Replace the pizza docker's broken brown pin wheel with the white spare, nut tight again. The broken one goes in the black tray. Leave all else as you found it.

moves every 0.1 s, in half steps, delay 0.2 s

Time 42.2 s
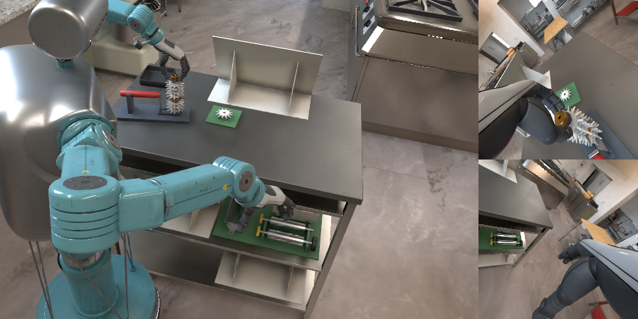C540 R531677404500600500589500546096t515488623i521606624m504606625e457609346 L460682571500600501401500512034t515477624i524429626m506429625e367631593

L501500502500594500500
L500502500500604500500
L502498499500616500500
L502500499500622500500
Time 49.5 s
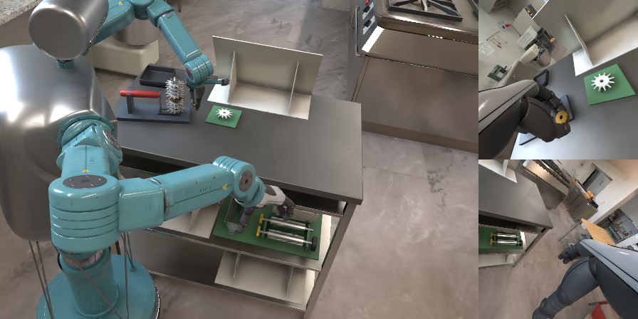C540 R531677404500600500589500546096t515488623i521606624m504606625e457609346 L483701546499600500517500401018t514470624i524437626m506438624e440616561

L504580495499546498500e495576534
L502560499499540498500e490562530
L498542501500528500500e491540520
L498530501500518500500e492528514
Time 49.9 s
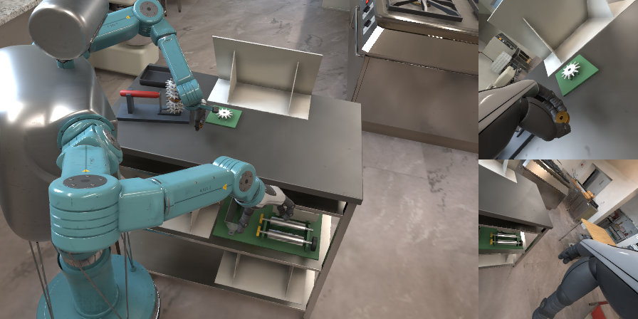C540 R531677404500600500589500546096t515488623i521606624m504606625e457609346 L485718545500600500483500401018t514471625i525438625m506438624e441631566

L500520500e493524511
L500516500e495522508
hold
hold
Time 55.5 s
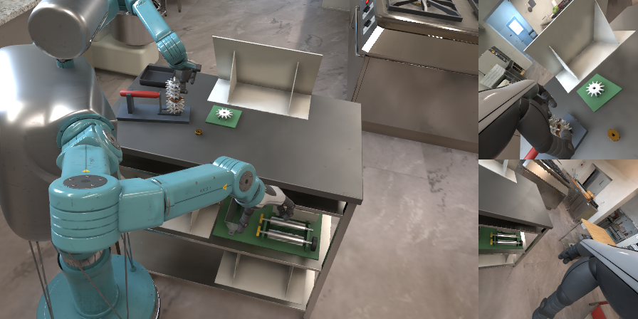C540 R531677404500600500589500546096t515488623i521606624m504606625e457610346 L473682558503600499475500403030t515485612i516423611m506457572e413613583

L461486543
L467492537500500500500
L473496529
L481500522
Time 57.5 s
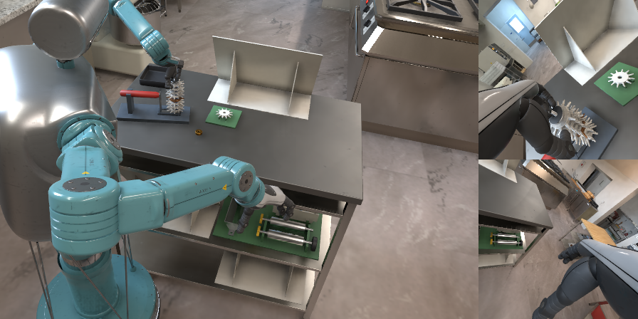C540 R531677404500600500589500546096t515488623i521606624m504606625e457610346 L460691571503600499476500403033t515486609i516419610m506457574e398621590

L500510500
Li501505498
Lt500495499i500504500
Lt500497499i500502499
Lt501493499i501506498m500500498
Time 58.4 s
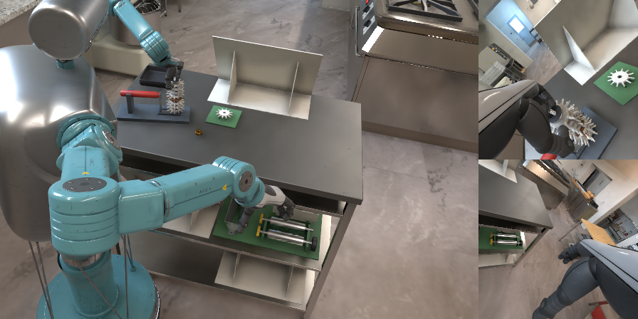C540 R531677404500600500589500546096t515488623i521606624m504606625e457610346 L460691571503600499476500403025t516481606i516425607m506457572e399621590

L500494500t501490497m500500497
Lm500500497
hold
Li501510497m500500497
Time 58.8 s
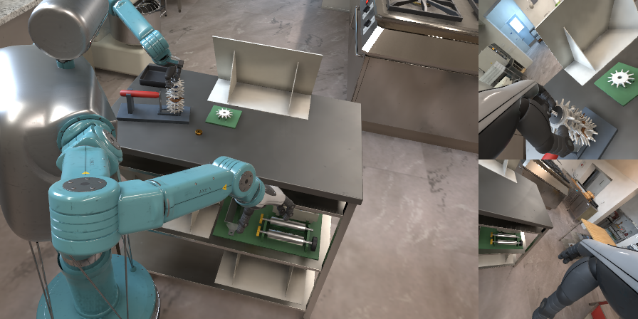C540 R531677404500600500589500546096t515488623i521606624m504606625e457610346 L460690571503600499476500403024t516480607i516425607m506457568e398621590

Lt502489497i502511497m500500497
L500494500
L500484500
L500472500m500499499
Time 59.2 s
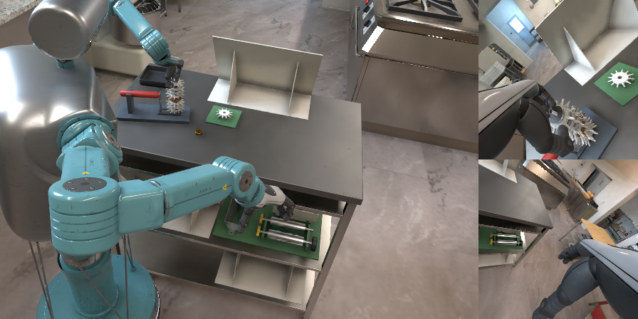C540 R531677404500600500589500546096t515488623i521606624m504606625e457610346 L460690571503600499476500403024t516480607i517425607m506457564e398620590

L500460500
L500454500501500502500
L501454502502502506500
L501464502503500508500
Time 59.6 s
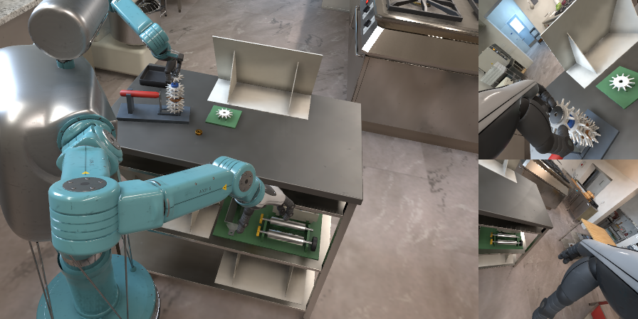C540 R531677404500600500589500546096t515488623i521606624m504606625e457610346 L460682571503600499476500403024t516480607i517426607m506456563e396618590

L501482502500500504500
hold
hold
hold
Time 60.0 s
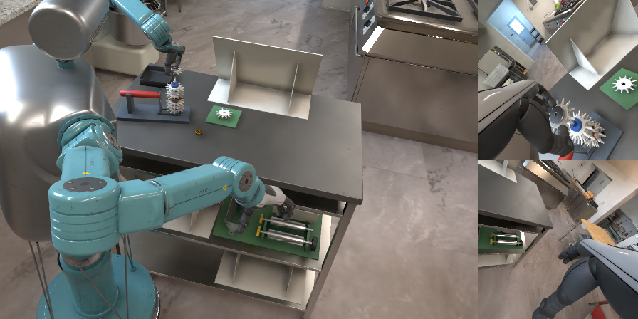C540 R531677404500600500589500546096t515488623i521606624m504606625e457610346 L460678571500600500475500403024t516480607i517426607m506456563e396616589

L497492481
L494490457e522476486
L487508428
L485534408
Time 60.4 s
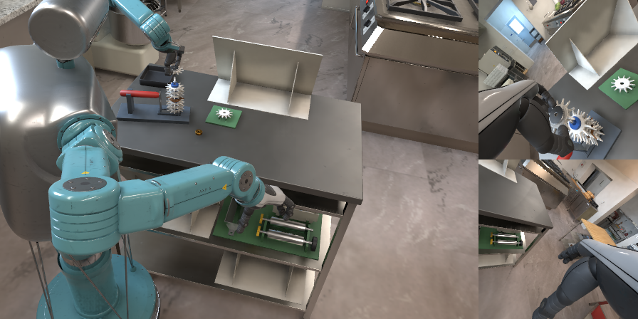C540 R531677404500600500589500546096t515488623i521606624m504606625e457610346 L460677567500600500475500403024t516480607i517426607m506456563e398613588

L484562404
L485582412
L487598428
L490606443e591556461
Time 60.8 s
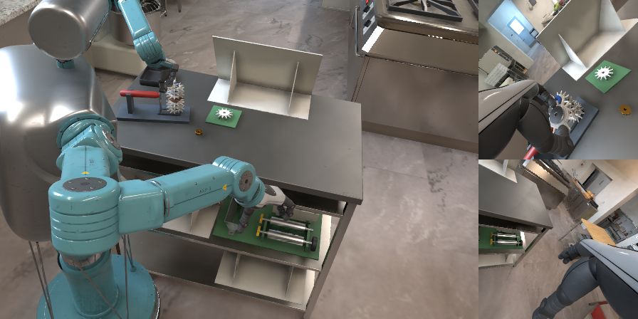C540 R531677404500600500589500546096t515488623i521606624m504606625e457610346 L457688548500600500475500403024t516480607i517426607m506456563e416615581

L492614458
L495614470
L497598483
L497578492
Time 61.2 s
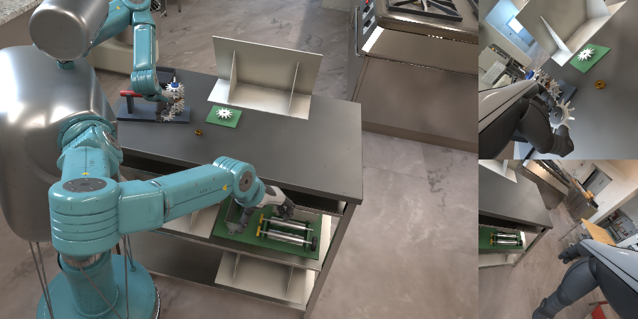C540 R531677404500600500589500546096t515488623i521606624m504606625e457610346 L455712538500600500476500403024t516480607i517426607m506456563e433629574

L498558497e503560501
L499542498e497550502
L500528500
L501518502
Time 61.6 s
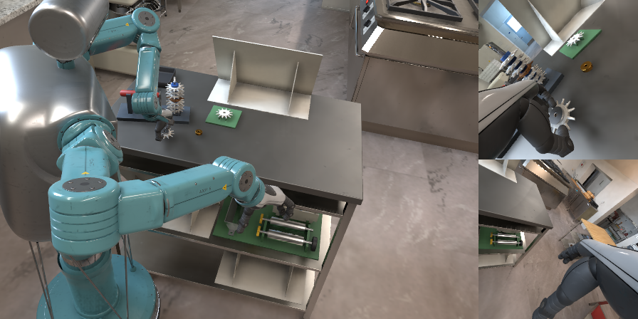C540 R531677404500600500589500546096t515488623i521606624m504606625e457610346 L455725537500600500476500403024t516480607i517426607m506456563e435642573

hold
L500502500
hold
hold
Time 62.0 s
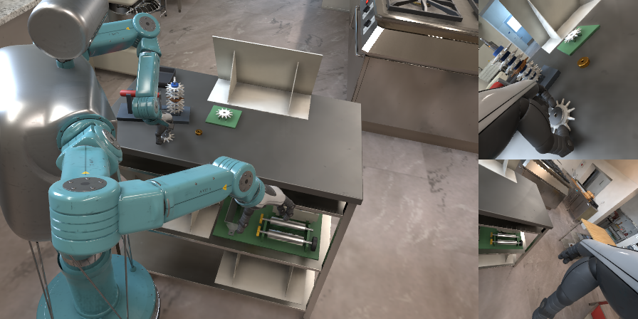C540 R531677404500600500589500546096t515488623i521606624m504606625e457610346 L455727537500600500475500403024t515480607i517426607m506456563e435644573

Lt502490498i501509498
Lt501497500i500503500m500500504
L500500500t500504502i499496503m500502508
Lt500507502i498494503m500502508
Lt500508502i498493503m500500507
Lt500507502i499493503
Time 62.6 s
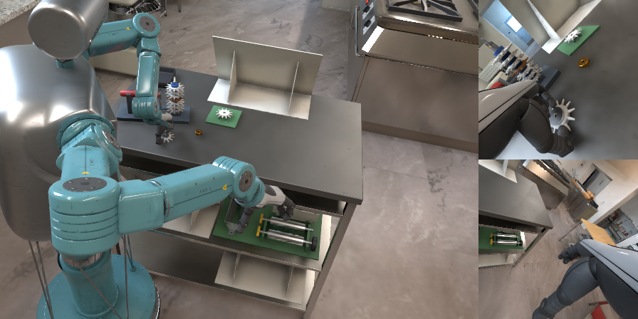C540 R531677404500600500589500546096t515488623i521606624m504606625e457610346 L455727537500600500475500403027t515482608i516424609m506458570e435644573

Lt500503501i499494502
hold
hold
L498502501
L498496501
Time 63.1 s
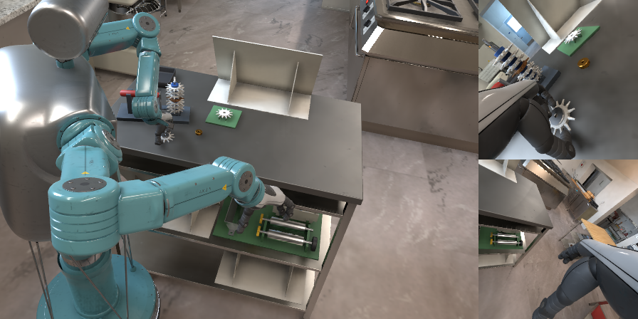C540 R531677404500600500589500546096t515488623i521606624m504606625e457610346 L455727537500600500475500403035t515487609i515419610m506456574e435643573

L498486501
L501472502500500500500t500499500i500500501
L501456502i500502500
L500436504i501503499
L501416509499500498500e476436518
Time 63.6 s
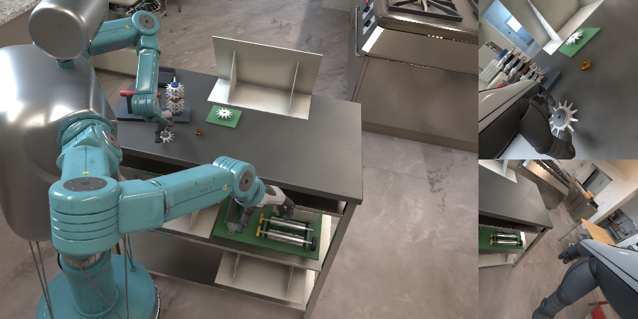C540 R531677404500600500589500546096t515488623i521606624m504606625e457610346 L455723537500600500475500403036t515487610i515417612m506456574e434640574

L503400517i500501499e463426521
L504394526e449422525
L506398536500500500500
L508404550501500497500
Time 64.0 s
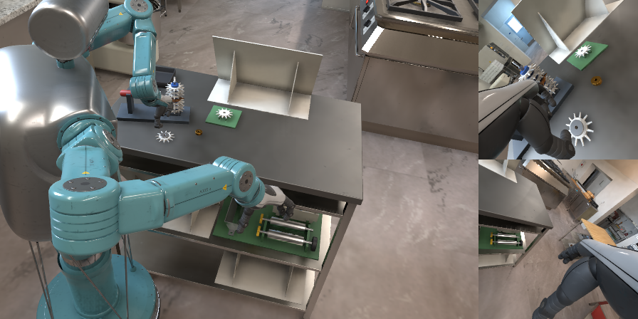C540 R531677404500600500589500546096t515488623i521606624m504606625e457610346 L455704540501600499475500403034t515487610i515419610m506456574e426625579

L511410562
L514420574
L514436583
L515456588499500498500
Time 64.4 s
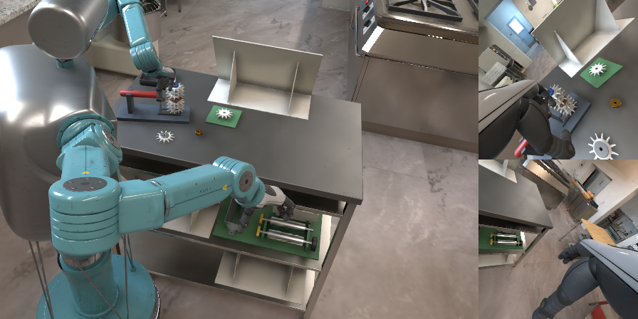C540 R531677404500600500589500546096t515488623i521606624m504606625e457610346 L457684551503600499475500403034t515487610i515419610m506456574e409616586

L514478579e439510520
L510502560e463512512
L506510536e481510507
L502508515
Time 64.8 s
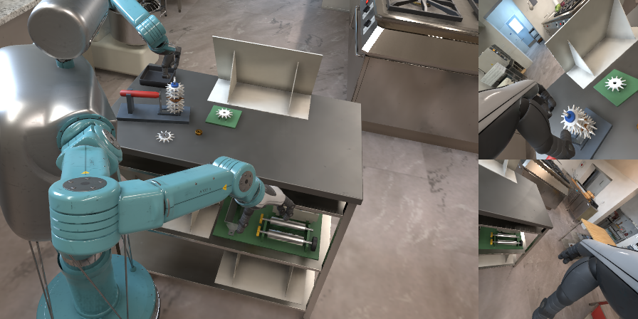C540 R530677404500600500589500546096t515488623i521606624m504606625e457610346 L460676568503600498475499403034t515487610i515419610m506456574e396618590

L500502504502498499500
hold
hold
L501522497
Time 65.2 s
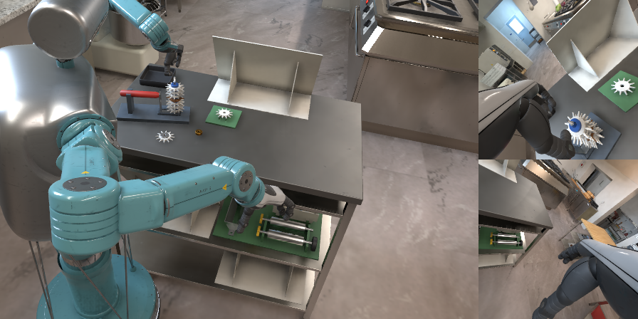C540 R531677404500600500589500546096t515488623i521606624m504606625e457610346 L460678571503600499476500403034t515487610i515419610m506456574e395619590

L501544497
L501558497
L502558499
L500548500
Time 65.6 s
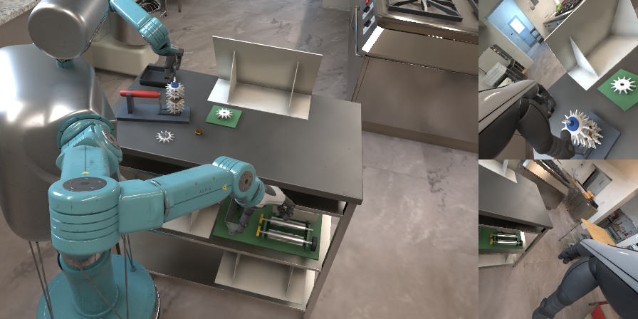C540 R531677404500600500589500546096t515488623i521606624m504606625e457610346 L461684571503600499476500403034t515487610i515419610m506456574e397622591

L500536500e509508499
L500526500
L500516500
hold
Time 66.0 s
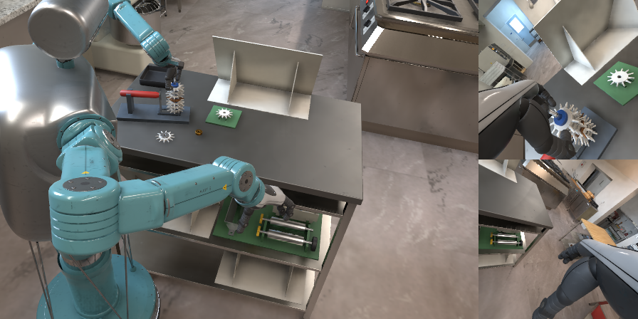C540 R531678404500600500589500546096t515488623i521606624m504606625e456610346 L461693571503600499476500403034t515487610i515419610m506456574e399625591

Lm500500501
L500502500
hold
hold
L500506500t501495497i501505497
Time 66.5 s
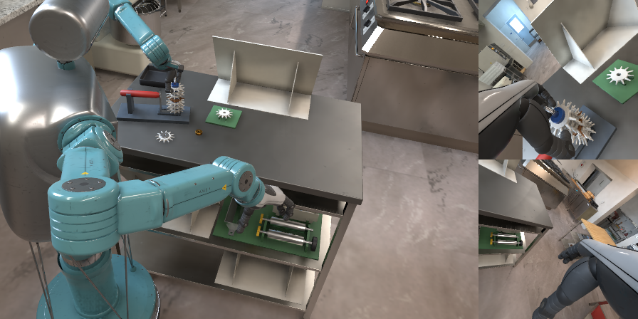C540 R531677404500600500589500546096t515488623i521606624m504606625e456610346 L461695571504600499476500403034t515487610i515419610m506456574e399625591

L500510500
Li501505498
Lt500496499i500504500
Lt500498499i500502499
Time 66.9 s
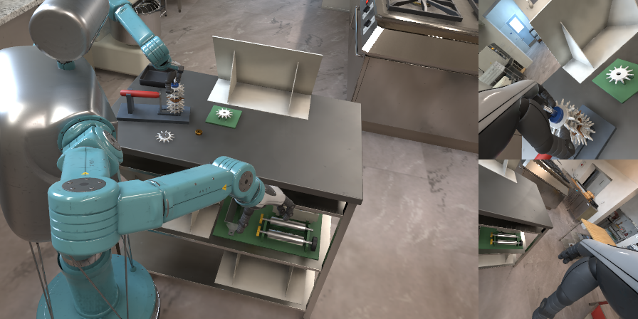C540 R531677404500600500589500546096t515488623i521606624m504606625e456610346 L461696571504600499476500403029t516484607i516423608m506456574e399626591

Lt500493498i501506498m500500498
L500500500t501490498i502510497m500500497
L500496500t501489498i502511497
L500494500m500500497
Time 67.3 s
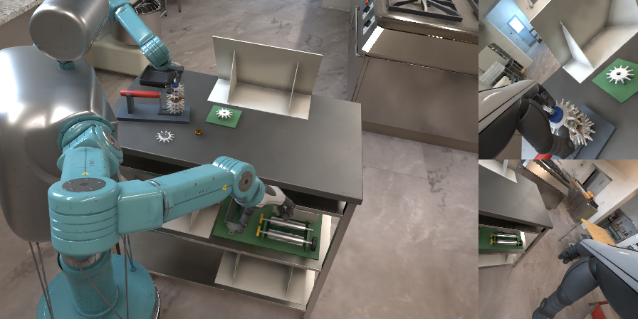C540 R531677404500600500589500546096t515488623i521606624m504606625e456610346 L460695571504600499476500403025t516481606i517425606m506456573e399626591

L500492500m500500497
Lt501490497i501509497m500500497
Lm500500497
hold
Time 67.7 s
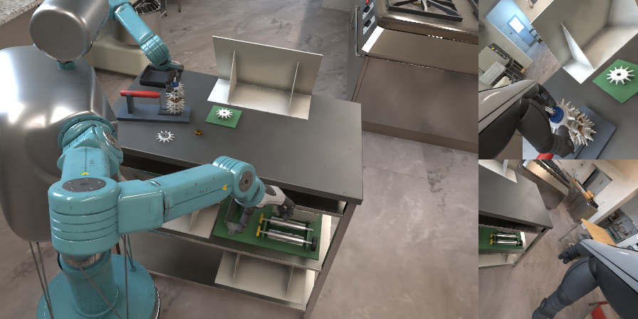C540 R531677404500600500589500546096t515488623i521606624m504606625e456610346 L460694571504600499476500403024t516480607i517426607m506456569e399625591

Lt501490497i501510497m500500497
hold
L502492499t502489497m500500497
L500480500
L500462500
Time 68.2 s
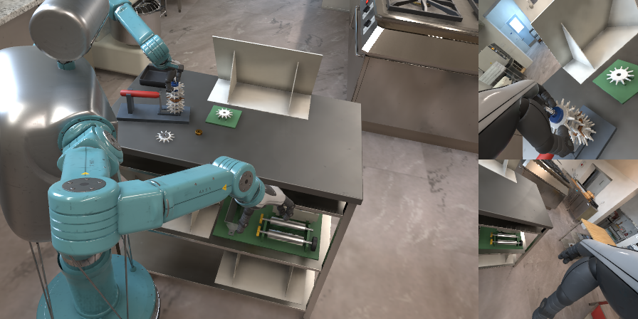C540 R531677404500600500589500546096t515488623i521606624m504606625e456610346 L461694571503600499476500403024t516480607i516426607m506456565e399625591

L500446500i502511497m500499498
L500438500501500502500
L501440502502500506500
L501456502503500508500e504470491
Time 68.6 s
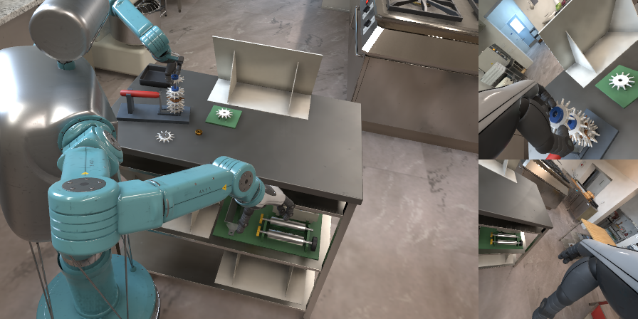C540 R531677404500600500589500546096t515488623i521606624m504606625e456610346 L460684571503600499476500403024t516480607i517426607m506455563e397621591

L501478502500500504500e503480493
L500494500e501492497
Le502502499
hold
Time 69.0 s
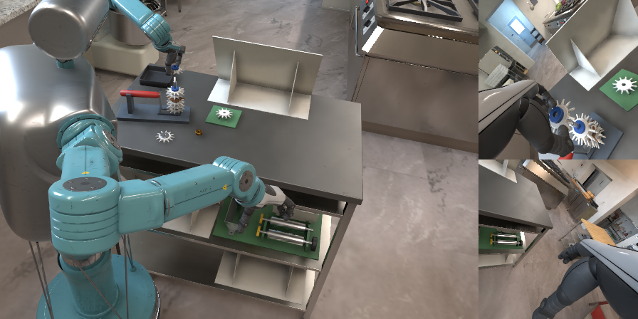C540 R531677404500600500589500546096t515488623i521606624m504606625e457610346 L460678571500600500476500403024t516480607i517426608m506455563e397617590

L503500498
L519500488
L541502474
L567512460
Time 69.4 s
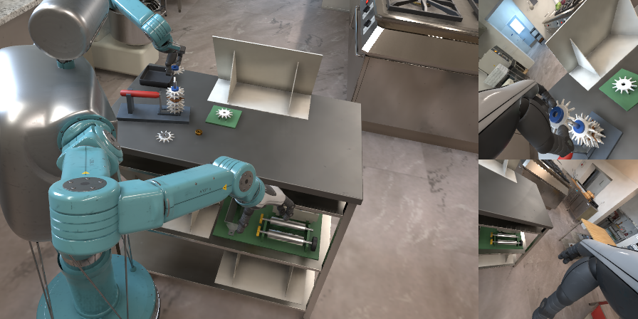C540 R530677404500600500589500546096t515488623i521606624m504606625e457610346 L462678570500600500476500403024t516480607i517426608m506455563e399617589

L586524448
L595538440
L594546439e606518443
L590558441e598524438
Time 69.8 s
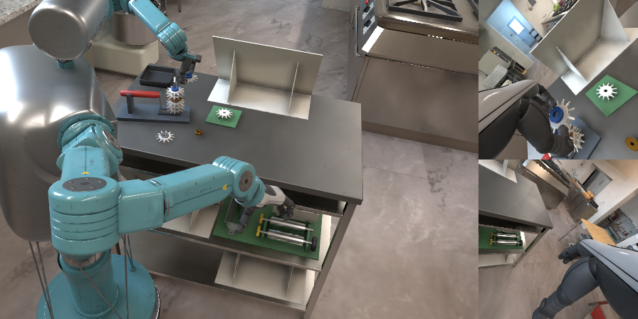C540 R531677404500600500589500546096t515488623i521606624m504606625e457610346 L478682560499600500476500403024t516480607i517426608m506455563e418618581

L586568446
L580580450
L572588457
L559598465
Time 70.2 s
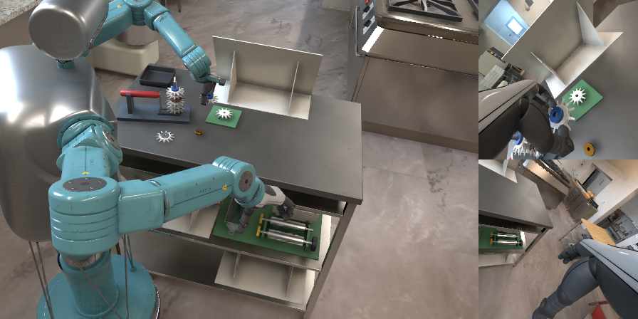C540 R531677404500600500589500546096t515488623i521606624m504606625e457610346 L497696548499600500476500403024t516480607i517426608m506455563e438625568

L544602472e543566449
L527594483501502497500e529554460
L515578493e516548476
L506558498
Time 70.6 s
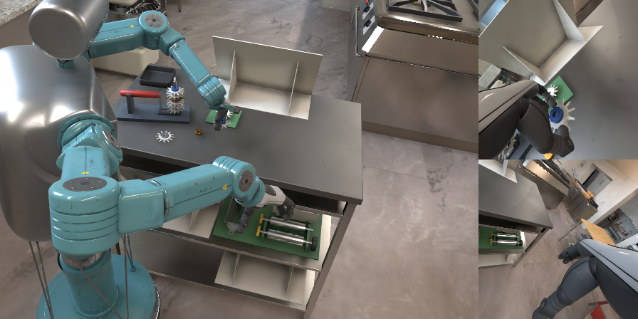C540 R531677404500600500589500546096t515488623i521606624m504606625e457610346 L506717542499600500476500403024t516480607i517426608m506455563e447639558

L503540501
L501526502
L498520501
hold
